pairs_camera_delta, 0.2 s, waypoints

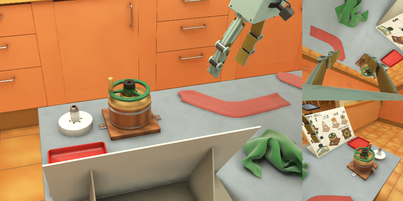R 212 -103 1032, -23 70 68, -74 33 -59, 108. Camera 706, 1 -85 -53

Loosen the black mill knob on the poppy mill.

position x=-56 y=-5 z=+9 rotation rx=-3.6 ry=-3.8 rz=-2.5 grip=-34
